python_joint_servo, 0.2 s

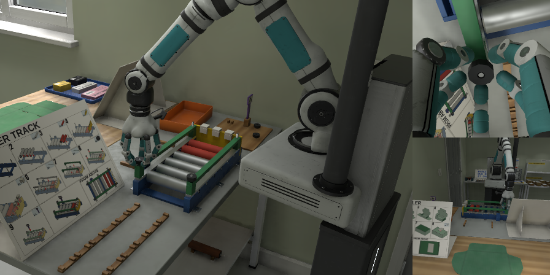R joints -20 31 109 0 39 -103, 533 175 120, 0 0 -100, -55 84 0, 36, tips 0 -26 146, 25 -8 147, 16 21 146, -15 21 146, -25 -8 146. Torso joints 692. Base. Camera -289 1046 756, 51 -75 -42, -81 -58 7
arm.servo_j([-0.352, 0.545, 1.911, 0.006, 0.686, -1.802])
arm.gripper.move(0.036)
arm.move_thumb(0.000, -0.026, 0.146)
arm.move_index(0.025, -0.008, 0.147)
arm.move_middle(0.016, 0.021, 0.146)
arm.move_ring(-0.015, 0.021, 0.146)
arm.move_little(-0.025, -0.008, 0.146)
torso.move(0.692)
base.move(0.000, 0.000, 0.000)

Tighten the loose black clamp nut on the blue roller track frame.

arm.servo_j([-0.353, 0.546, 1.909, 0.002, 0.689, -2.252])
arm.gripper.move(0.037)
arm.move_index(0.025, -0.009, 0.147)
arm.move_middle(0.016, 0.021, 0.147)
